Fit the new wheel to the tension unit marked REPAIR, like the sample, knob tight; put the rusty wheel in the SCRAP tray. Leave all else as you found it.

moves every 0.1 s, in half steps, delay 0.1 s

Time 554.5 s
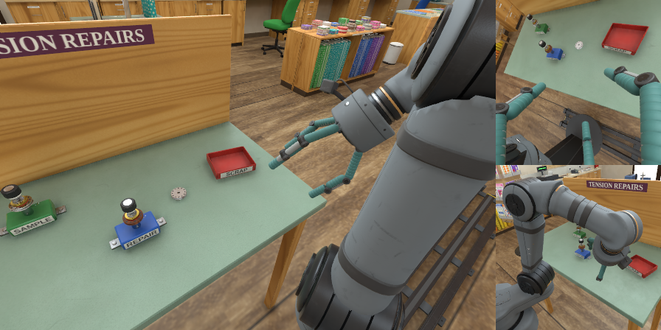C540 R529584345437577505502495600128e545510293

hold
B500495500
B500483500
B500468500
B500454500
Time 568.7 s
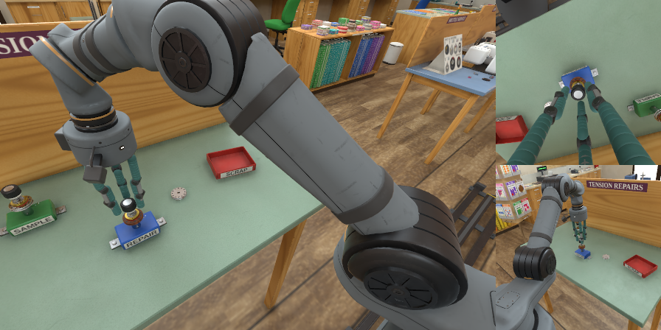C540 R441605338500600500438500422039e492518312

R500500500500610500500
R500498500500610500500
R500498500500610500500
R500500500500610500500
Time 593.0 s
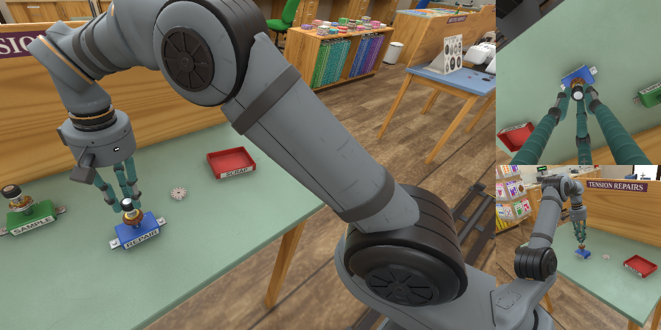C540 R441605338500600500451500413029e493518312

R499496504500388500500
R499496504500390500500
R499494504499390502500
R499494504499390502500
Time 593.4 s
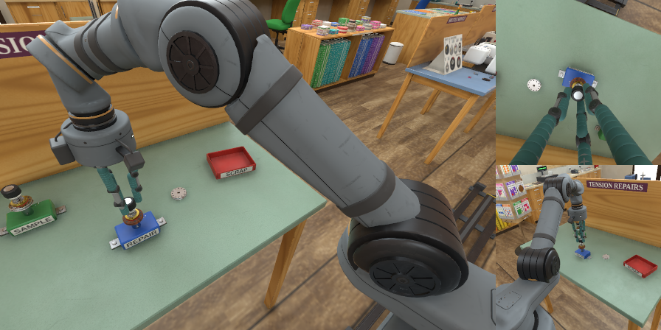C540 R441605337501600500521499402029e493518313

R499494504501390503500
R499494504501388503500
R499494504501390503500
R499494504501390503500
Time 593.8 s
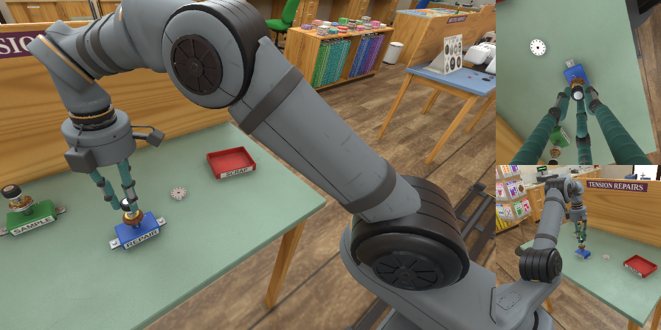C540 R441604338501600500591499459029e494519314

R499494504501388503500
R499494504501396503500
R499496502500436500500
hold
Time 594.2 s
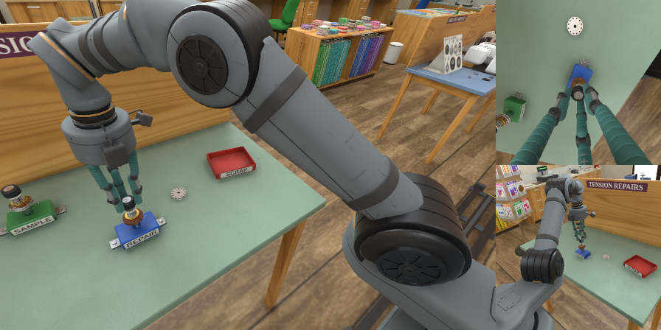C540 R441604338500600500597500525029e495519315

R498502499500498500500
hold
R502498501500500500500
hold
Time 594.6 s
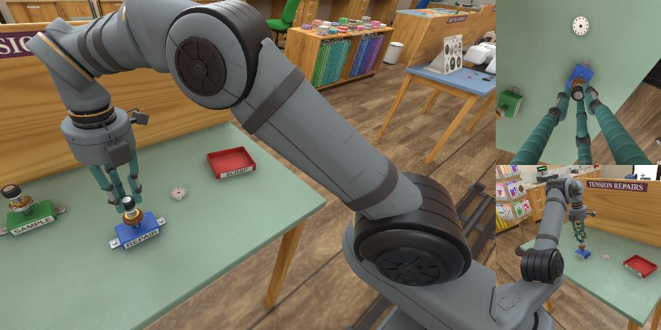C540 R441604338500600500596500528029e494520315

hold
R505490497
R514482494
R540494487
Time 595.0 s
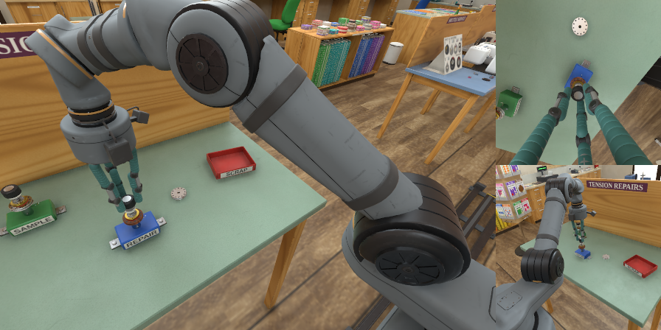C540 R443602338500600500596500528029e496517314

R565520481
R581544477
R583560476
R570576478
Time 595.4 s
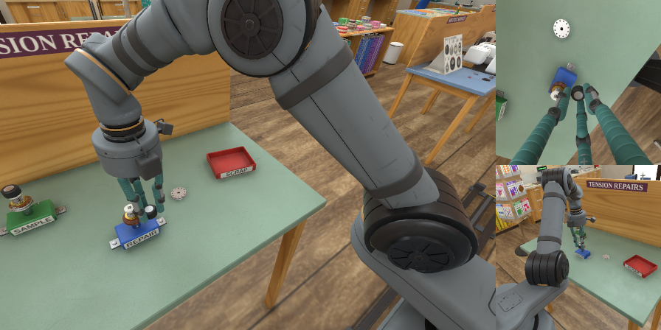C540 R458610333500600501596500528030e507509314

R556588482
R535582490
R518566497
R507546498
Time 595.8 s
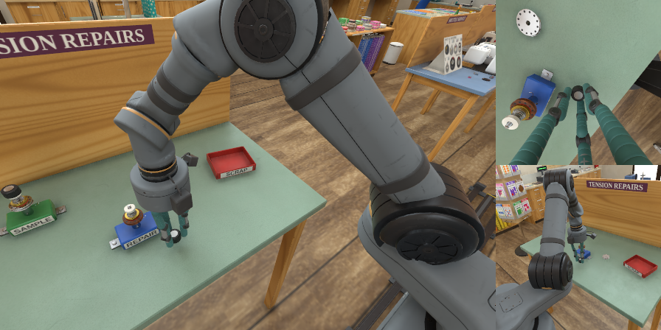C540 R466627330500600500596500529029e506512316

R500526500
R500512500
hold
hold
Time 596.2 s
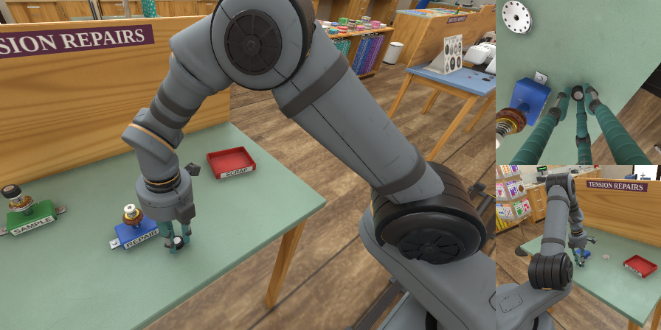C540 R466630330500600500596500529029e505514316

R500500500
hold
hold
hold
R500500500500500500514
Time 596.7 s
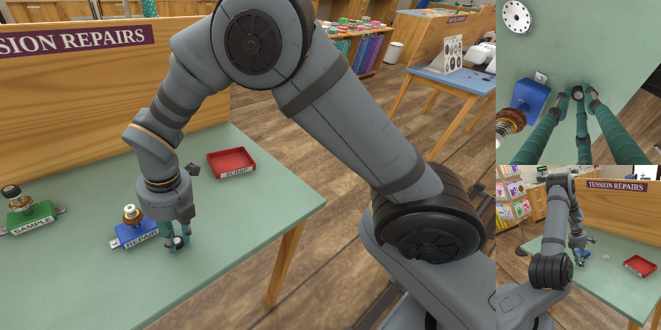C540 R466630330500600500596500529029e505514316

hold
R500502500
hold
hold
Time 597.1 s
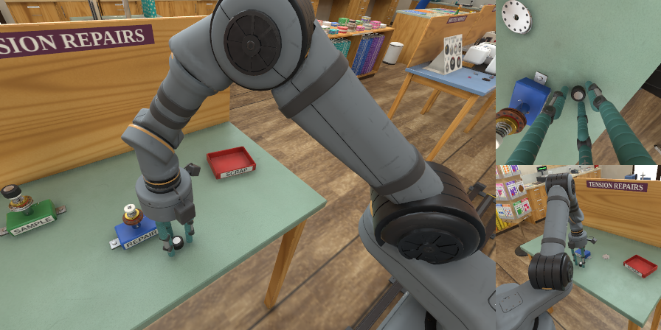C540 R466631330500600500596500529043e505514316

hold
R500494500
R500478500
R497456501
R491434503
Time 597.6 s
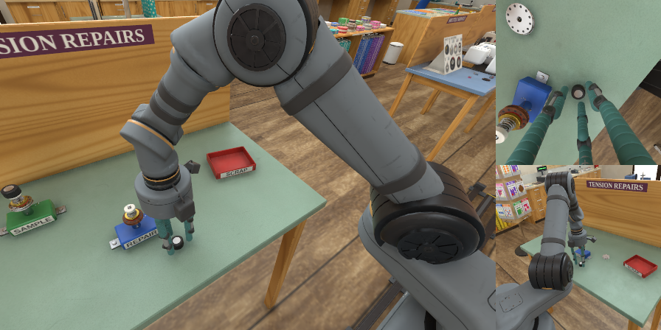C540 R466627330500600500596500529043e506513316

R479420506
R461418511500500500500
R442424517
R426436522
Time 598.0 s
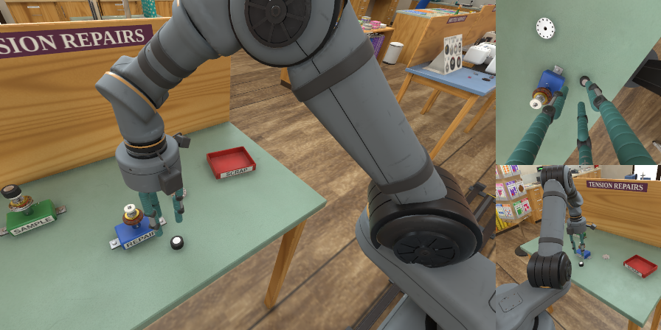C540 R459608333500600500596500528043e508508314

R419454524
R424478522500500500500
R438504518
R463534511
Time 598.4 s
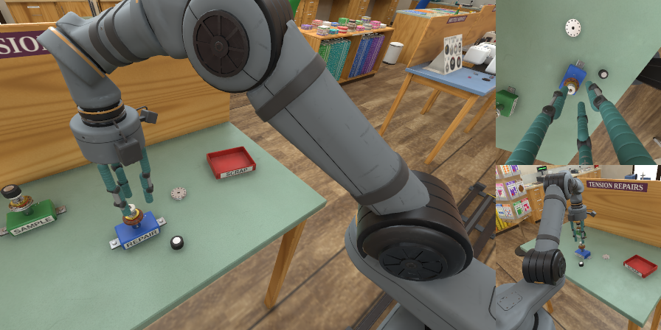C540 R443602337500600499596500528043e496517315

R484550505
R495546503
R500532500
R500514500
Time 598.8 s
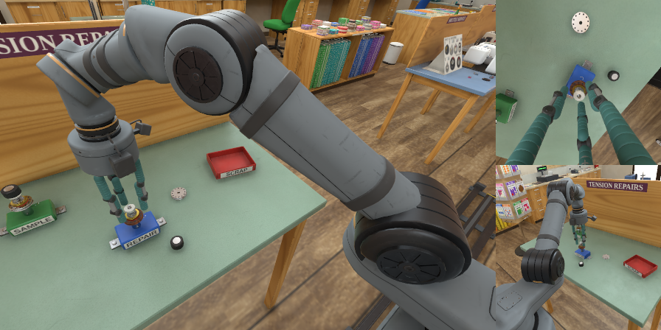C540 R441611338500600500596500528043e494522315

hold
hold
hold
R500502500500500500473
R501500498
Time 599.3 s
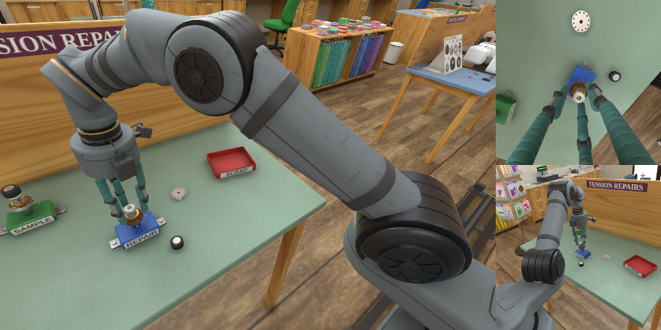C540 R441612338500600500596500528042e494522316

hold
hold
hold
R500498500
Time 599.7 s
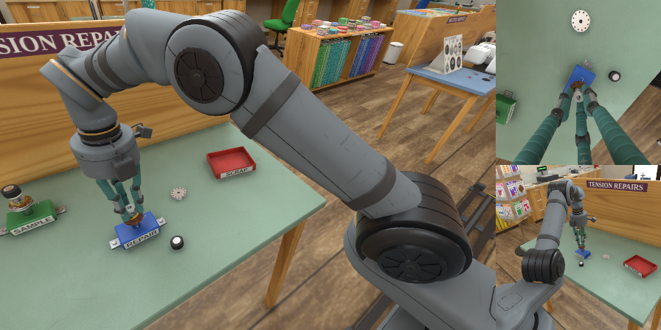C540 R441612338500600500596500528022e494522315

R500486500
R500472500
R500460500
R501458496
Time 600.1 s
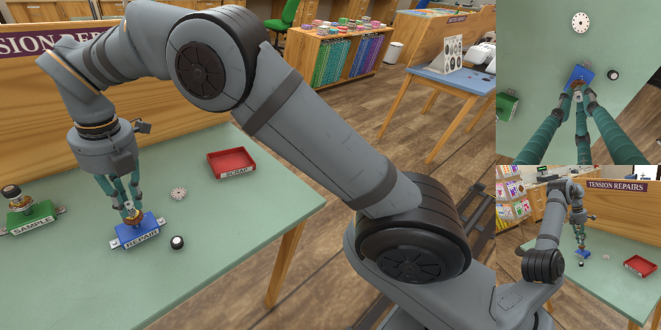C540 R441606338500600500596500528022e495520315

R501474477
R499498456
R499524437
R500544429
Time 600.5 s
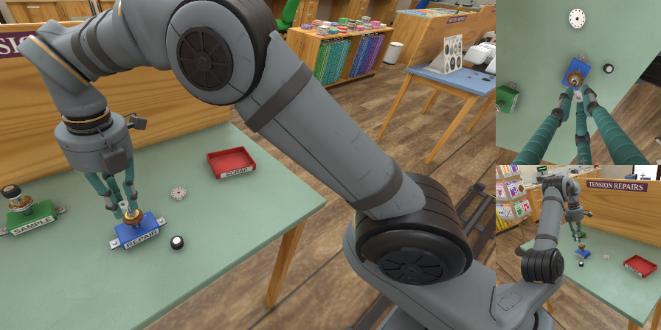C540 R441605329500600500596500528022e495516310

R502558429
R503566432
R502570440
R501570452
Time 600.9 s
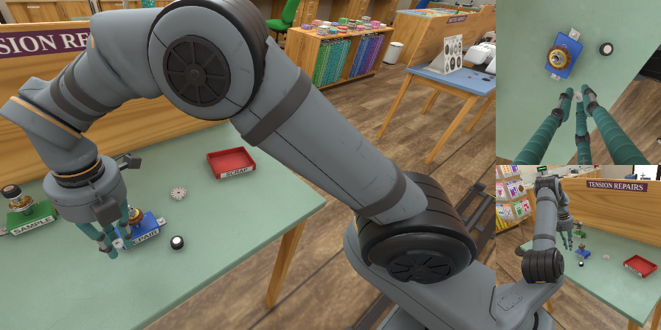C540 R441617316500600500596500529022e494517305

R500562473
R500550487
R501532498
R501518498
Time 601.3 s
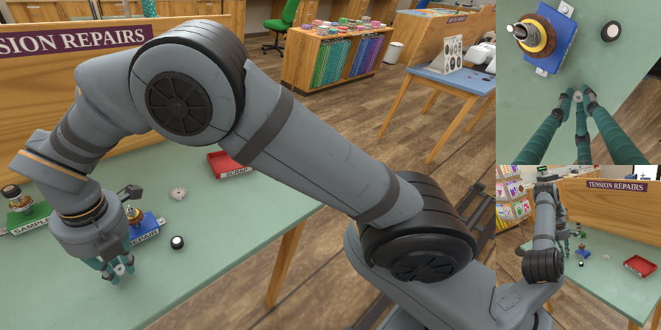C540 R441630311500600500596500529022e490522302

R500508500
hold
hold
hold
hold
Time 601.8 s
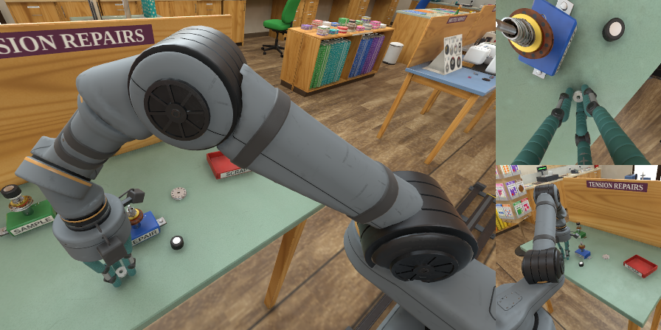C540 R441632311500600500596500529022e489524302

R500502500
R500506500
R500506500
R500500500
hold
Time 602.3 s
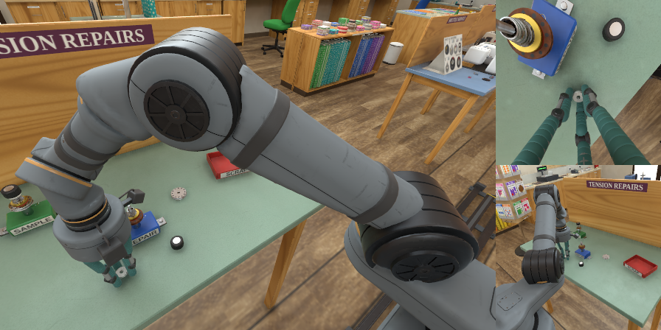C540 R441632311500600500596500529022e489524302

hold
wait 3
R500500500500500500526
hold
hold
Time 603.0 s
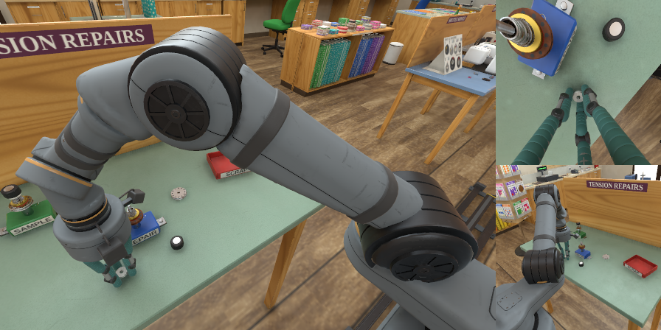C540 R441632311500600500596500529023e489524302

hold
hold
hold
R500500500
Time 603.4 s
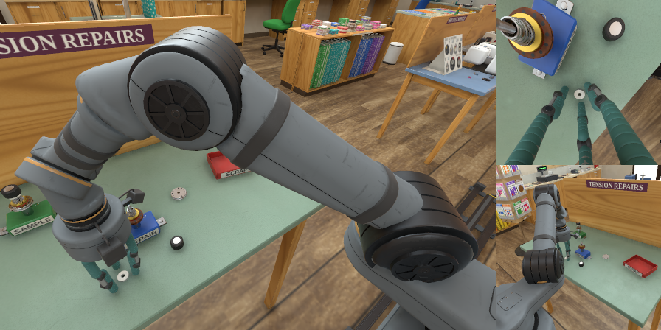C540 R441632311500600500596500529047e489524302

R500486500
R499468502
R500444513
R500430527
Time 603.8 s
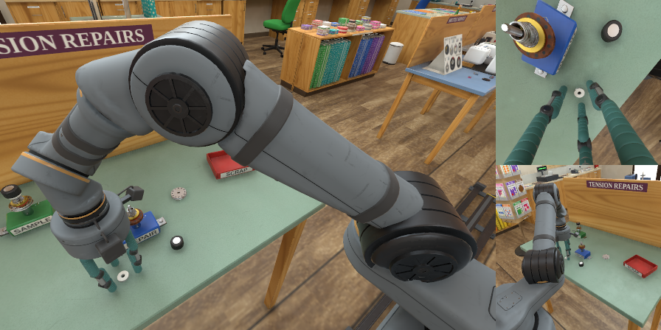C540 R441627311500600500596500529048e491520302

R499428550
R497430568
R497436581
R499444582
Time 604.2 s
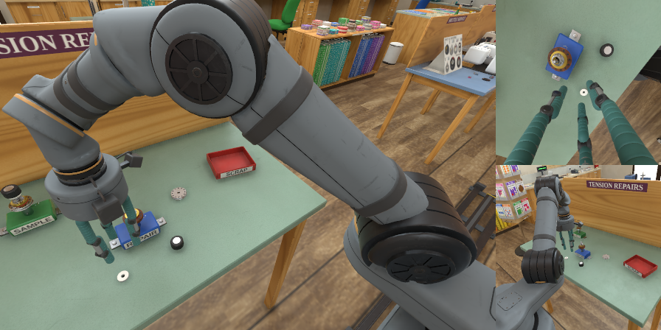C540 R441611323499600500596501528048e495516308

R500460571
R498478558
R498512533
R498544512
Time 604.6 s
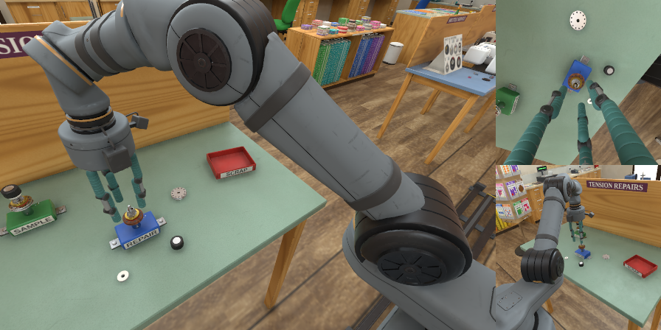C540 R442604336500600499596501528048e495518314

R499550502
R500538500
R500520500
R500506500
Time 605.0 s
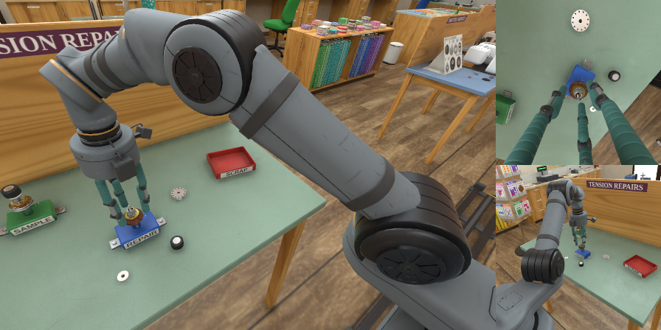C540 R441613338500600500596500528048e493522315

hold
hold
R501500503500500500475
hold
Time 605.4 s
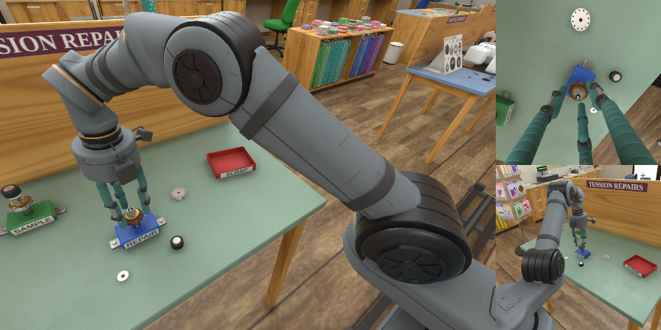C540 R441614338500600500596500528048e493522315

R501500503
hold
hold
R501498503
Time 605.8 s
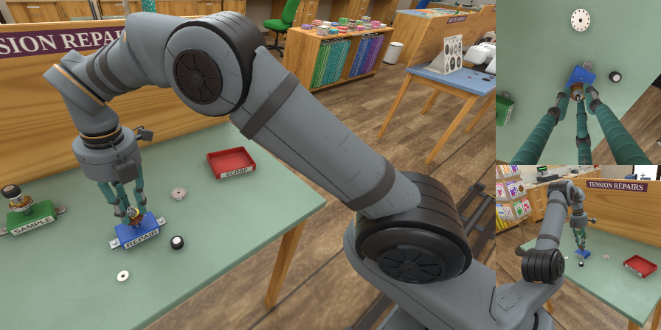C540 R442614338500600500596500528030e493522316

R501484503
R502468501
R499456502500500500504
R503452499
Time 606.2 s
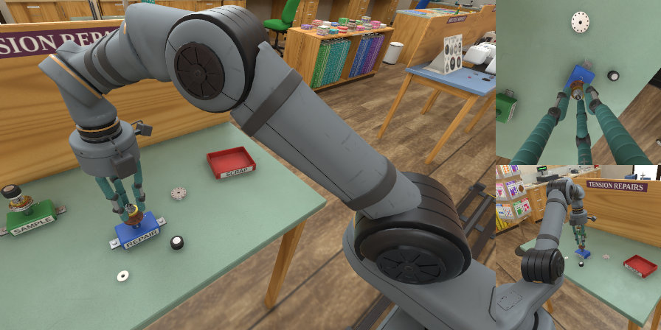C540 R441608338500600500596500528030e494520315

R512458487
R524468470
R538494447
R548524434
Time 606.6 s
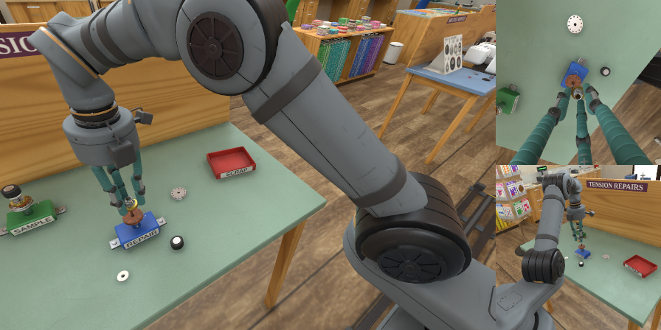C540 R446602332499600500596501528030e500512311

R548552434
R540570446
R530584459
R519588473
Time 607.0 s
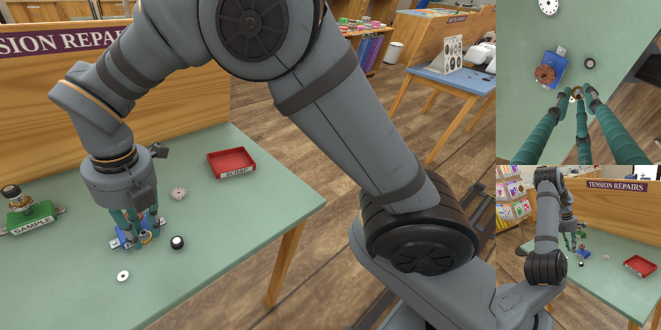C540 R455616320500600500596500529030e503510307

R513578485
R506562494
R501540498
R500522500
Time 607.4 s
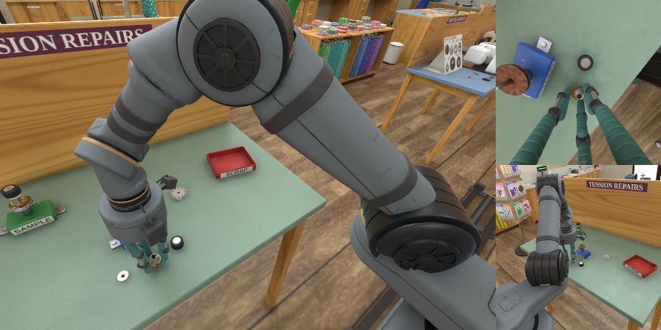C540 R456629318500600500596500529030e499515307

R500508500
hold
hold
R500502500500500500528
hold
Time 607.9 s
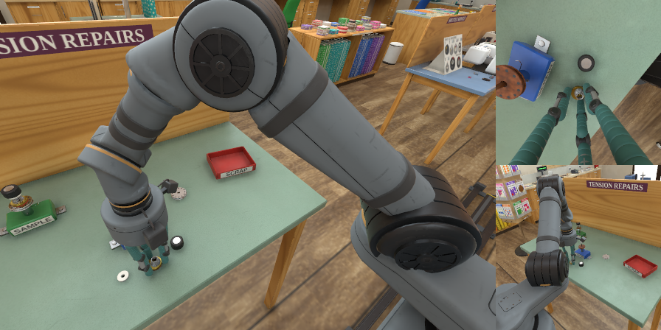C540 R456631318500600500596500529030e498516308

R500500500
hold
hold
hold
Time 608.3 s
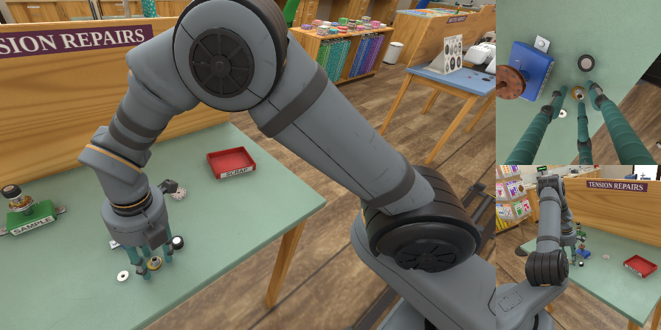C540 R456631318500600500596500529055e498516308

hold
hold
R500490500
R500474500
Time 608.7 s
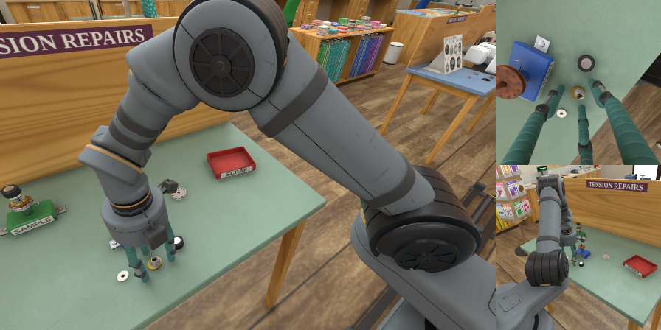C540 R456630318500600500596500529058e498516308

R498448506
R493424510
R483410522
R472408535
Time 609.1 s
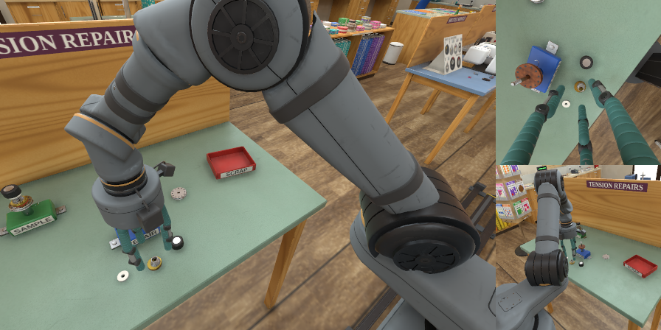C540 R455615320499600500596501529058e503509307

R461420550
R450438564
R450466566
R456498559
